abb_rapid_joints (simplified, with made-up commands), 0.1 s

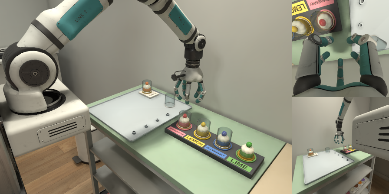R joints 2 45 85 0 49 -34, 672 -24 127, 0 0 -100, 85 53 0, 66, tips 0 -41 147, 39 -12 146, 24 33 147, -24 33 146, -39 -13 147. Torso joints 725. Base. Camera -27 -618 581, 54 71 -45, 80 -60 0
MoveAbsJ [2.2,45.3,85.3,-0.2,49.4,-34.2], v10, fine, tool0;
g_MoveTo 65.7;
Set_thumb [0.0,-41.2,147.0];
Set_index [38.6,-12.4,146.4];
Set_middle [24.1,32.7,146.7];
Set_ring [-24.1,33.0,146.4];
Set_little [-39.2,-13.0,146.8];
Set_torso [725.3];
Set_base [0.0,0.0,0.0];

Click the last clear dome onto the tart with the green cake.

MoveAbsJ [-2.3,47.0,82.8,0.1,50.0,-29.9], v300, fine, tool0;
Set_index [38.4,-12.6,146.0];
Set_middle [24.5,33.2,146.6];
Set_ring [-24.4,33.5,146.3];
Set_little [-38.8,-13.2,146.7];
